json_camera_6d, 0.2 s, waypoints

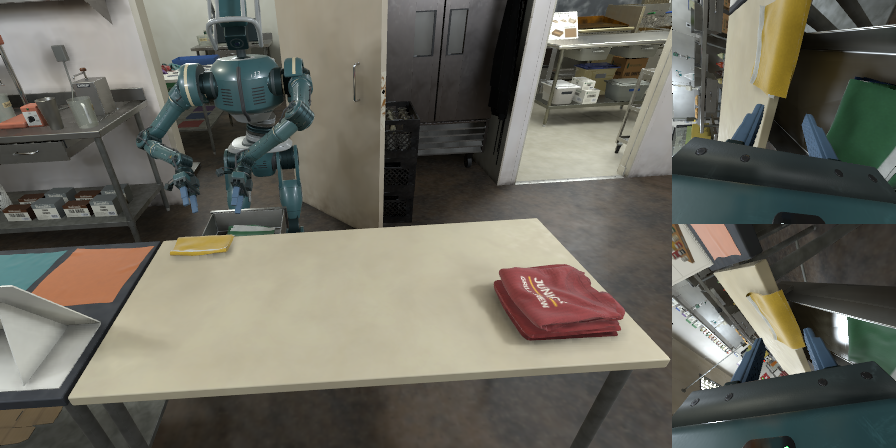R -539 -66 1397, 31 86 -41, 15 38 91, 55. L -372 -64 1404, -6 91 -41, -3 41 91, 55. Base. Camera 1524, -5 -85 -53
{"right": {"position": [-0.539, -0.066, 1.397], "rotation": [-0.937, 0.349, 0.013, 0.154, 0.381, 0.911], "gripper": 0.055}, "left": {"position": [-0.372, -0.064, 1.404], "rotation": [-0.998, -0.064, -0.003, -0.029, 0.412, 0.911], "gripper": 0.055}, "base": [0.000, 0.000, 0.000]}

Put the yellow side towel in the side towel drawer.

{"right": {"position": [-0.553, -0.044, 1.390], "rotation": [-0.923, 0.386, -0.007, 0.200, 0.493, 0.847], "gripper": 0.059}, "left": {"position": [-0.382, -0.048, 1.399], "rotation": [-0.998, -0.064, 0.005, -0.031, 0.543, 0.839], "gripper": 0.060}, "base": [0.000, 0.000, 0.000]}
